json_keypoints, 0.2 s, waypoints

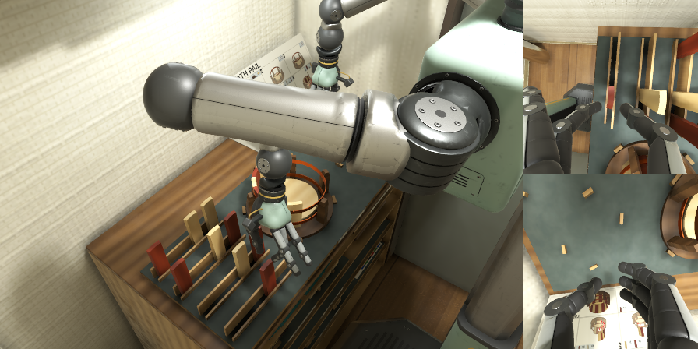R 562 -261 199, 0 0 -100, 3 100 0, 24, tips 0 -22 145, 23 20 146, 0 20 146, -23 20 146. L 343 276 160, -13 30 -94, 99 6 -12, 26, tips 0 23 145, 23 -99 132, 0 -21 147, -23 -100 131. Base. Camera -62 683 951, 51 -52 -68, -74 -67 -5
{"right": {"points": [561.9, -261.4, 319.1, 561.6, -283.1, 199.0, 562.8, -239.1, 199.1], "thumb": [0.0, -21.9, 144.5], "index": [23.0, 19.8, 146.3], "middle": [0.0, 19.8, 146.5], "ring": [-23.0, 20.0, 146.2]}, "left": {"points": [358.7, 239.3, 273.7, 365.6, 277.0, 157.7, 320.1, 274.1, 163.1], "thumb": [0.0, 22.7, 144.9], "index": [23.0, -99.1, 132.3], "middle": [0.0, -20.9, 146.7], "ring": [-23.0, -100.4, 131.2]}, "base": [0.0, 0.0, 0.000]}

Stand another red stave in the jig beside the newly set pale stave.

{"right": {"points": [562.4, -261.1, 318.9, 562.0, -283.0, 198.9, 563.2, -238.8, 199.0], "thumb": [0.0, -22.1, 144.5], "index": [23.0, 19.9, 146.2], "middle": [0.0, 20.2, 146.4], "ring": [-23.0, 20.1, 146.2]}, "left": {"points": [355.5, 246.0, 253.8, 359.5, 283.2, 138.2, 321.8, 281.1, 142.5], "thumb": [0.0, 18.2, 144.9], "index": [23.0, -103.0, 129.4], "middle": [0.0, -16.4, 146.7], "ring": [-23.0, -103.1, 128.5]}, "base": [-0.1, 0.0, 0.001]}
